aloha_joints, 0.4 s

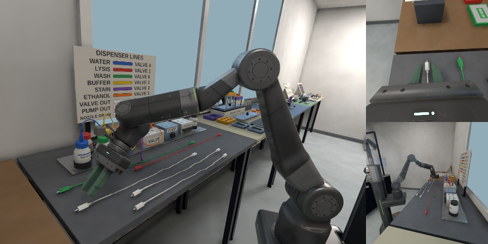R joints -12 42 65 43 52 105, 696 204 55, 31 61 -73, 90 -43 3, 24. Torso joints 331. Base. Camera 370 615 410, 19 -94 -28, -97 -22 9
[-0.203, 0.733, 1.133, 0.750, 0.902, 1.837, 0.21, 0.331, 0.000, 0.000, 0.000]

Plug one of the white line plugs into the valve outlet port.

[-0.198, 0.746, 1.140, 0.795, 0.884, 1.825, 0.21, 0.331, 0.000, 0.000, 0.000]
